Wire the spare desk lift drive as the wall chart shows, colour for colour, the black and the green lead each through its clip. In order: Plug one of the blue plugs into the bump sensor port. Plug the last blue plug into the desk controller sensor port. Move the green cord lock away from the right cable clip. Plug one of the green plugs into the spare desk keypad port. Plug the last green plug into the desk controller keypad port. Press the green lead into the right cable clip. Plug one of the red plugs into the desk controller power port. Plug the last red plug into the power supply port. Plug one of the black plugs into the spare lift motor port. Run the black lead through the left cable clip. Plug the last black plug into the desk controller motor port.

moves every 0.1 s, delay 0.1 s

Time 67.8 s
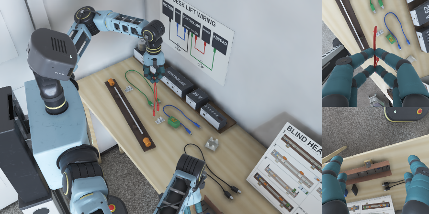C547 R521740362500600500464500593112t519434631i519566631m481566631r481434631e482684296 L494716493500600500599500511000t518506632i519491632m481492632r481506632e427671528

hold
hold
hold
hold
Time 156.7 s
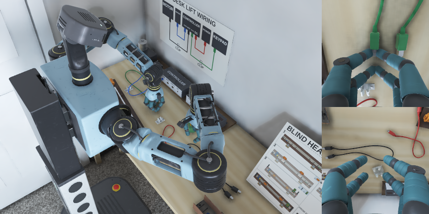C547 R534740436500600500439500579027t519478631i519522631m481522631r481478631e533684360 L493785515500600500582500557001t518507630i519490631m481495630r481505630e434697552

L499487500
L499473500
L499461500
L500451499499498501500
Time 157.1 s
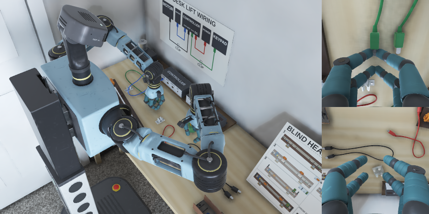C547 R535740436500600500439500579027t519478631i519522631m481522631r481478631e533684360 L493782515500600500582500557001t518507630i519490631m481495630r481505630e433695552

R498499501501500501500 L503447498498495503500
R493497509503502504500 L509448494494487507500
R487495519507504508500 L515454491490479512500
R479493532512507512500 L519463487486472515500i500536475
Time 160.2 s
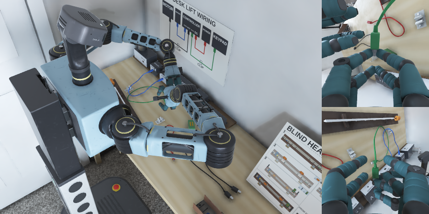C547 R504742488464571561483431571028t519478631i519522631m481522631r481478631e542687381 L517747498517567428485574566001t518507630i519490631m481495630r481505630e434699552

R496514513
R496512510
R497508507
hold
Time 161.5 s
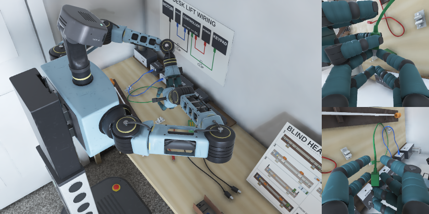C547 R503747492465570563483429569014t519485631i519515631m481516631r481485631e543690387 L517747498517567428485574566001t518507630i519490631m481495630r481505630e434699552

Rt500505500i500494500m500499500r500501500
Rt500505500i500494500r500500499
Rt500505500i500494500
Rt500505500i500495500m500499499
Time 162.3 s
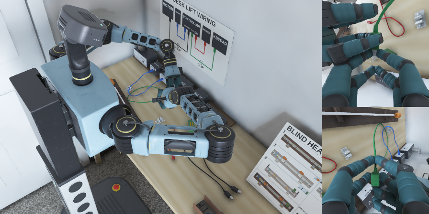C547 R503747492465570563483429569000t519494630i519505631m481514631r481486631e544690387 L517747498517567428485574566001t518507630i519490631m481495630r481505630e434699552

Ri500498499r500506498
hold
hold
hold
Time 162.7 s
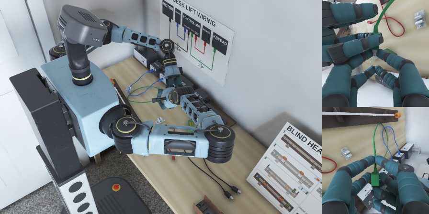C547 R503747492465570563483429569000t519493630i519506631m481514632r481486631e544690387 L517747498517567428485574566001t518508630i519490631m481495630r481505630e434699552

hold
Lt500489495i500520489m500517490r500483490
Lt501500500i500501500m500501500r500501500
Lt500502500i500498500m500498500r500502500
Lt500504500i500496500m500496500r500504500
Lt500508500i500492500m500491500r500509500
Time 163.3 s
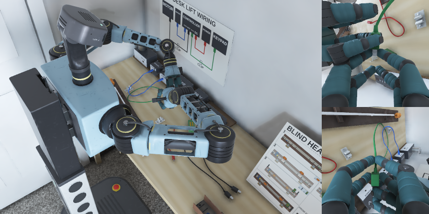C547 R503747492465570563483429569000t519493630i519506631m481514631r481486631e544690387 L517747498517567428485574566005t519509631i519488631m481494630r481507630e434699552

Lt500509500i500491499m500491500r500509500
Lt500506501i500492500m500492501r500508501
Li500494500m500495501
L499498501i500496500
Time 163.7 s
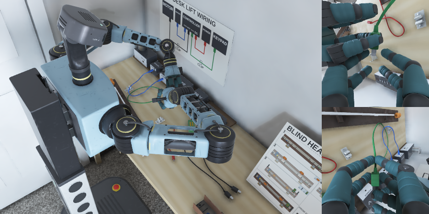C547 R503747492465570563483429569000t519493630i519506631m481514632r481486631e544690387 L517747498517567428485574566021t518518631i519481631m481485630r481516631e434699552

L500495504
L500492508m500499500
L501489510
L500486514i500503500
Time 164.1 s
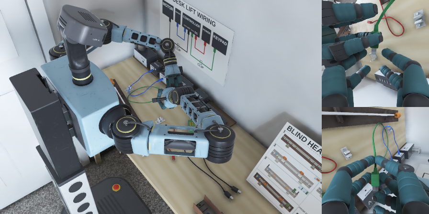C547 R503747492465570563483429569000t519493630i519506631m481514632r481486631e544690387 L518746499516567428485574566025t518519631i519477631m481483631r481517631e434698552

L500483518i500505500
L498480523501500500500
L495480527503499501500
R504499499497498499500 L489483530507496502500
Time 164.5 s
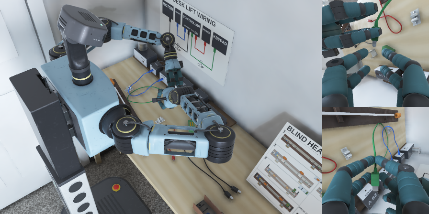C547 R503747492465570563483429569000t519493630i519506631m481514632r481486631e543690387 L518742505517567428485574566022t518519631i519481631m481482631r481517631e433696552

R512499496491495497500 L482488531512493503500
R523498493482491494500 L476493532517491505500
R533497490473486491500e501481530 L473497532519490506500
R541496487467483488500 L472499533521489507500
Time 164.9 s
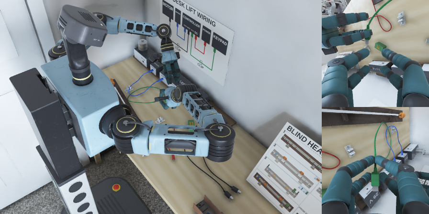C547 R505747492465573558480433571000t519493630i519506631m481514632r481486631e544689388 L515738513518573434481568570021t518519631i519482631m481482631r481517631e427691555

R545495486464480487500 L471500533521489508500
R547500487464480485500 L471500533521488509500
R548509489465479484500 L471500532521488510500
R545524493470482485500 L471501532521488510500e484481501
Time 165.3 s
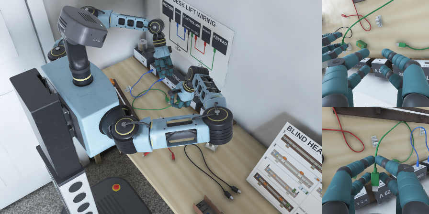C547 R518747487467591525459463584000t519493630i519506631m481514632r481486631e543683401 L506738524519587454468550580021t518518631i519482631m481482631r481517631e419685557

R539539499478487488500 L471502532521489511500e488482500
R530550504486492492500 L472502532520489512500
R523557507 L472502532520488513500
R518555508 L475501530518489512500
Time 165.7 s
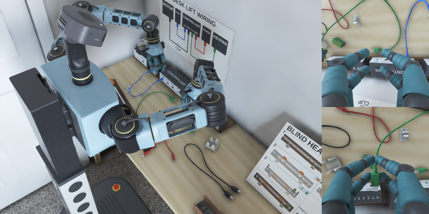C547 R533757486479597489441496580000t519493630i519506631m481514631r481486631e541684417 L496739536513597479451525584021t518518631i519482631m481482631r481517631e413680557

R515548508e492527521 L478501525516491511500
R510535506e493519516 L484500518512493509500e502492498
R506521504 L490500510e502496499
Le504495499
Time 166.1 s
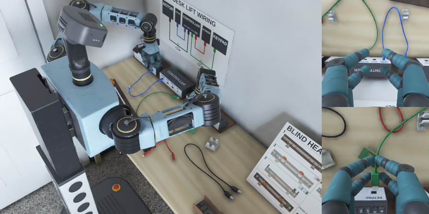C547 R538772488481597486439500579000t519493630i519506631m481514631r481486631e538693424 L489740545502600497441504580021t518518631i519482631m481482631r481517631e412678557

hold
hold
hold
hold
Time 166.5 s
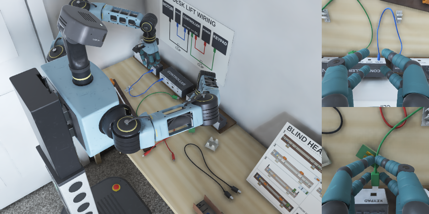C547 R539775489482597486439500579000t519493630i519506631m481514632r481486631e538694425 L488740546500600500439500579021t518518631i519482631m481482631r481517631e412677557

hold
hold
R501499498
L500499498
hold
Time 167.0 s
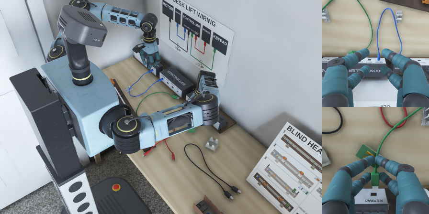C547 R539775489482597486439500579000t519493630i519506631m481514631r481486631e538694425 L488740546500600500439500579021t518518631i519482631m481482631r481517631e412677557

R500500498
hold
hold
hold
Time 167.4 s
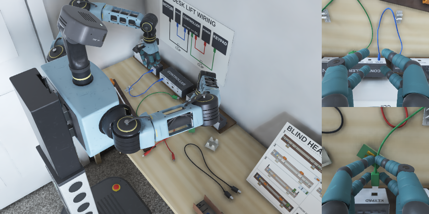C547 R539775489482597486439500579000t519493630i519506631m481514631r481486631e538694425 L488740546500600500439500579021t518518631i519482631m481482631r481517631e412677557

hold
hold
R504502501500499500500
R508505503499499500500
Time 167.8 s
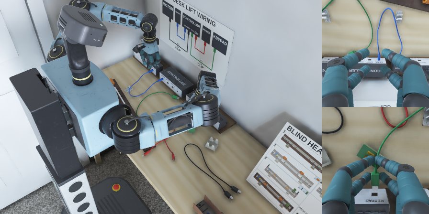C547 R539775489482597486439500579000t519493630i519506631m481514631r481486631e538694425 L488740546500600500439500579021t518518631i519482631m481482631r481517631e412677557

R510507505499498500500
R509506505
R506504503499499499500
hold
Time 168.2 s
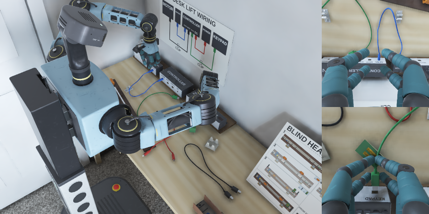C547 R542777490482597485438501578000t519493630i519506631m481514632r481486631e536696428 L488740546500600500439500579021t518518631i519482631m481482631r481517631e412677557

Rt500506497i500491495m500488495r500513495
R500499499t500514493i500478487m500474487r500526487
Rt500522486i500468476m500463476r500537476
Rt500521487
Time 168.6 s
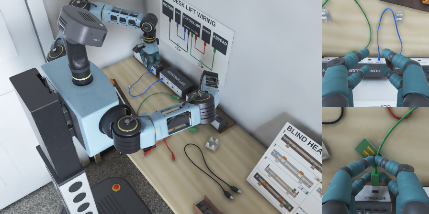C547 R543777490483597484438502578000t519494630i519505630m481513631r481487631e535697429 L488739546500600500439500579021t518518631i519482631m481482631r481517631e412677557

hold
hold
hold
hold
R501500500
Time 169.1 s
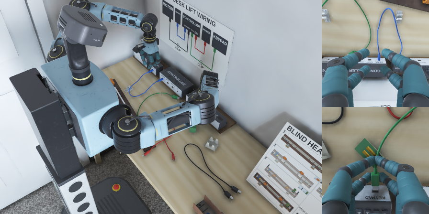C547 R543777491483597484438502578000t519495629i519504630m481513631r481487631e536697429 L488740546500600500439500579021t518518631i519482631m481482631r481517631e412677557

R503500501
R504500503
R505499503
R505499503
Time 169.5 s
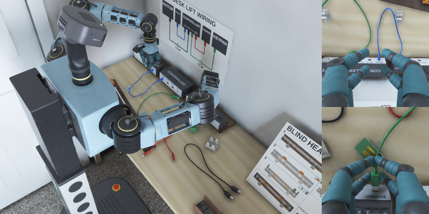C547 R544777491483597484438502578000t519495629i519504630m481513631r481487631e535697430 L488739546500600500439500579021t518518631i519482631m481482631r481517631e412677557

R505500503
hold
hold
R502500501t500517489i500472480m500467479r500533479
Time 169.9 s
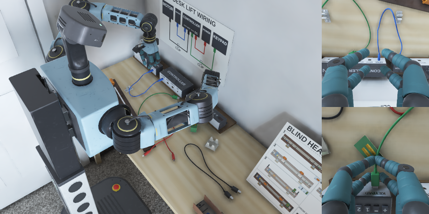C547 R545777492482597484438502578000t519495629i519504630m481513631r481487631e534698431 L488739546500600500439500579021t518518631i519482631m481482631r481517631e412677557

Rt500511494i500481488m500475487r500525487
Rt500504497i500490494m500484493r500516493
Rt500498501i500500499m500494498r500506498
Rt500497501i500502500m500495498r500506498
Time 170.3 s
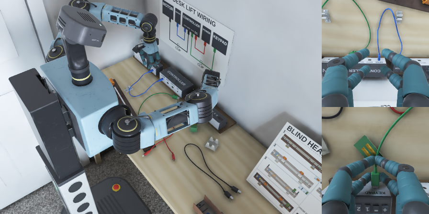C547 R545777492483597484438502578000t519494629i519504629m481513631r481487631e534698432 L488739546500600500439500579021t518518631i519482631m481482631r481517631e412677557

Rt500495501i500505501m500497499r500504499
Rt500491501i500511501m500501499r500499499
Rt500489501i500514502m500504500r500496500
Ri500511501m500504500
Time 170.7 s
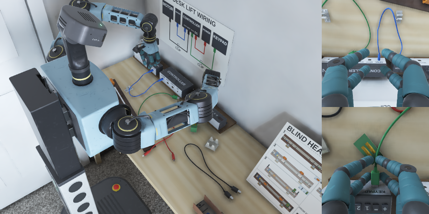C547 R545777493483597484438502578002t519490630i519508630m481514632r481486632e534698432 L488740546500600500439500579021t518518631i519482631m481482631r481517631e412677557

Rm500504500r500496500
Rt500499500i500502500m500502500r500498500
R497499497501501500500
R496498496t500504500i500495500m500494500r500506500
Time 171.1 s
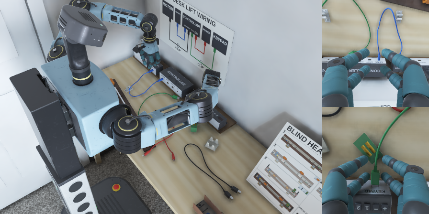C547 R546777493483597484438502578024t519480631i519520631m481518631r481482631e534698432 L488740546500600500439500579021t518518631i519482631m481482631r481517631e412677557

R496498496501502499500
Rt500504500i500495500m500494500r500506500
Rt500505500i500495500
R498499499500500500500t500505500i500495500m500499499r500501499
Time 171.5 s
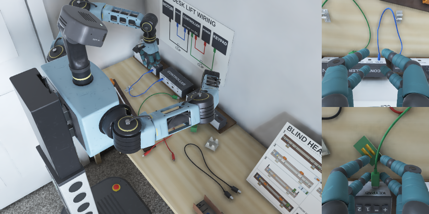C547 R545777492483597485439501579016t519484631i519516631m481515632r481485632e535697430 L488739546500600500439500579021t518518631i519482631m481482631r481517631e412677557

Rt500505500i500495500
Rt500505500i500495500
Rt500505500i500495500
Rt500505500i500495500
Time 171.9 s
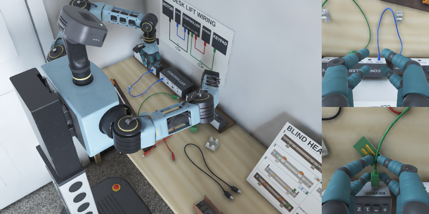C547 R544777492483597485439501579005t519490631i519510631m481515631r481485631e535697430 L488740546500600500439500579021t518518631i519482631m481482631r481517631e412677557

Rt500501500i500499500
R500500499t500505497i500491495m500489496r500511496
R501500500t500514492i500478487m500475488r500525488
R503499501t500522487i500468477m500465479r500536479
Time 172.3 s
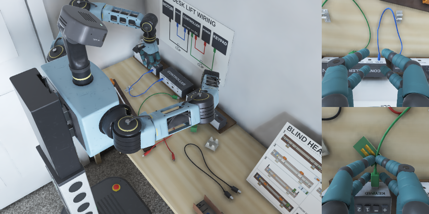C547 R544777492483597485439501579000t519493631i519507631m481514631r481485631e535697430 L488740546500600500439500579021t518518631i519482631m481482631r481517631e412677557

R504499502t500522486i500467476m500464477r500537476
R506499503
R507499504t500521487r500536477
R508499505
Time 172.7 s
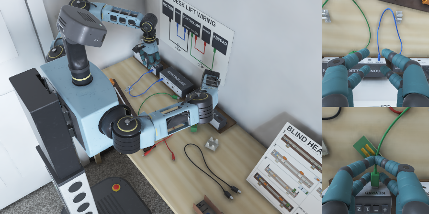C547 R545777492483597485439501579000t519496629i519505630m481512631r481487631e534698431 L487739546500600500439500579021t518518631i519482631m481482631r481517631e412677557

hold
hold
hold
hold
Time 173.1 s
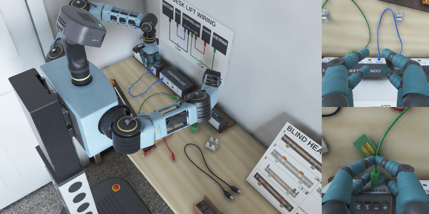C547 R546777493482597485439501579000t519496629i519505630m481512631r481487631e533699433 L488739546500600500439500579021t518518631i519482631m481482631r481517631e413677557

hold
hold
hold
R503498501
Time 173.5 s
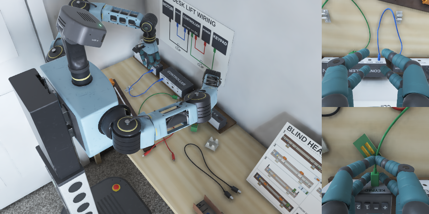C547 R546777493482597485439501579000t519496629i519505630m481512631r481487631e533699433 L488739546500600500439500579021t518518631i519482631m481482631r481517631e413677557

R502498500i500468477m500466478r500536477
Rt500513492i500477485m500474485r500527484
R501498500t500497499i500498497m500492496r500509496
Rt500486502i500513501m500506500r500495500
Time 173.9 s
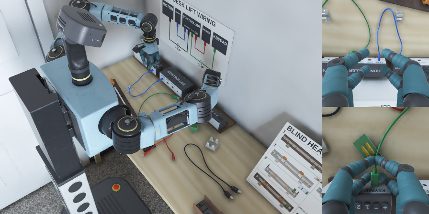C547 R546777493483597485439501579000t519495629i519505630m481512631r481487631e533699432 L488739546500600500439500579021t518518631i519482631m481482631r481517631e413677557

Rt500486502i500515502m500508501r500493500
Rm500508501r500493500
Ri500507501
R500499498i500503500m500502500r500496500
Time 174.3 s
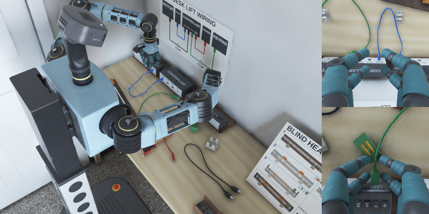C547 R546777494483597485439501579019t519482631i519517631m481519631r481481631e534698432 L488740546500600500439500579021t518518631i519482631m481482631r481517631e412677557

R500498498
R499492497m500499500
R497482496e504488495
R492470493502500498500r500501500e510476484
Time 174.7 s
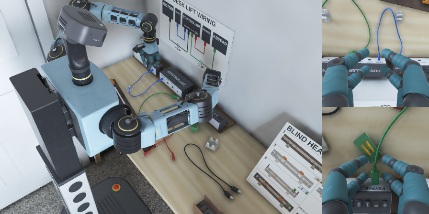C547 R546777493483597485439501579023t519480631i519520631m481521631r481478631e534698432 L488739546500600500439500579021t518518631i519482631m481482631r481517631e412677557

R486460488504500495500r500502500e514466473
R477451482507500492500e517457459
R470446476510500489500
R469448475511500489500r500501500
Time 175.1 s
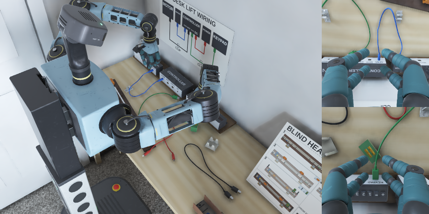C547 R543766491488599489439502579023t519480631i519520631m481520631r481479631e538689424 L488740546500600500439500579021t518518631i519482631m481482631r481517631e412676557

R472456478509500490500
R481471485506500494500
hold
hold
